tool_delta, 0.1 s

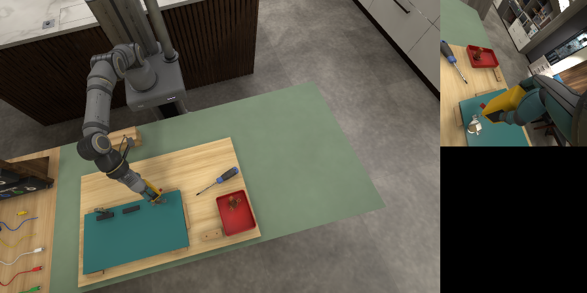R -296 686 175, -2 100 -1, 69 1 -73, 36, tips 12 14 105, 17 62 105, 3 63 105. Base. Camera 1774, -7 90 42, 100 8 0

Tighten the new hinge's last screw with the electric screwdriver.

R497499491500500507485t502534489i500479493m500489497 B500500500
